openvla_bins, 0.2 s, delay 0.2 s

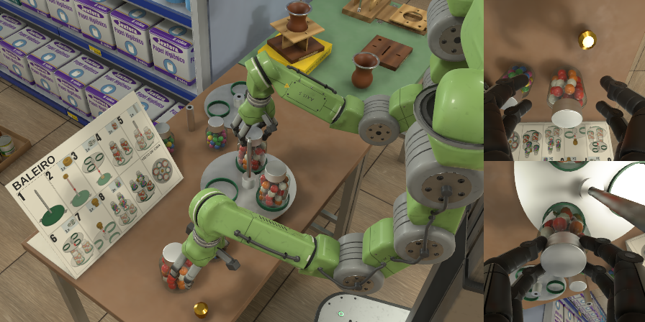R 29 -71 1469, -8 57 82, -88 35 -33, 37, tips 19 -27 146, 18 26 147, -18 26 146, -18 -28 147. L -100 236 1226, -19 55 81, -64 57 -53, 87, tips 19 51 146, 18 -52 146, -18 -52 147, -18 52 147. Base. Camera 1197, 0 -68 -73

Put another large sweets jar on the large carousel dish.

128 128 128 130 129 129 48 129 117 131 128 145 134 128 144 133 128 111 134 110 115 130 118 124 101 178 128 128 128 128 128 128 128 128 128 128 128 128 128 128 128
